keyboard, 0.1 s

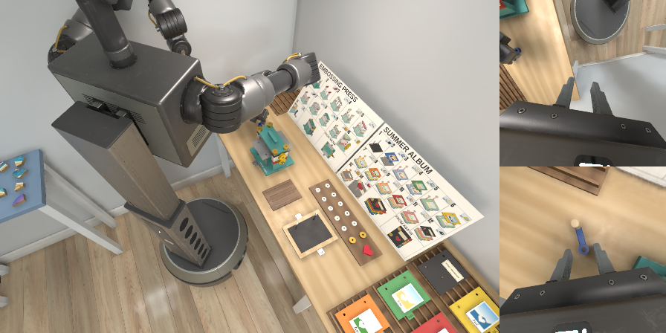R 13 982 908, 18 93 33, 88 0 -48, 40. L -270 750 865, 0 100 0, -100 0 -3, 32. Base. Camera 1027, -3 84 54, 100 4 0

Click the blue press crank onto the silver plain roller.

R> d1 f8 w1
